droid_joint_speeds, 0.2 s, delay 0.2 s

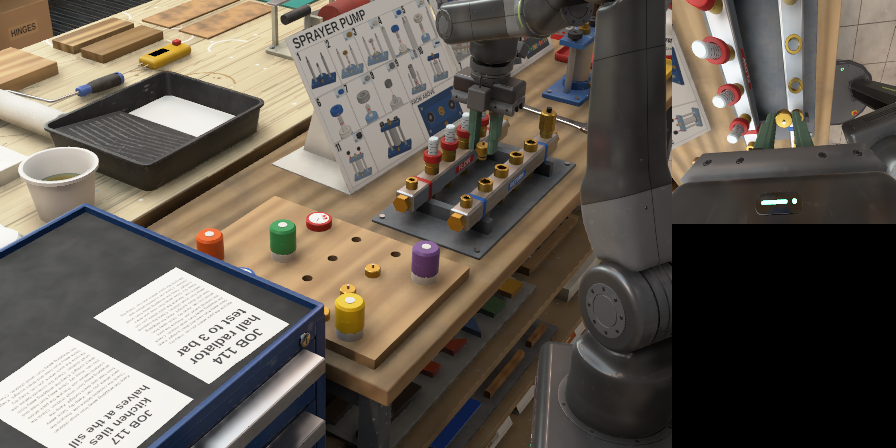R joints 50 25 87 0 68 -118, 300 -387 135, 0 1 -100, -93 38 0, 23. Torso joints 408. Base. Camera 230 1045 846, 19 -83 -53, -97 -22 0

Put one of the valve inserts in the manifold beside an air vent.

[0.41, 0.26, -0.46, 0.00, 0.20, -0.41, 0.87, 0.000, 0.000, 0.000, 0.00]
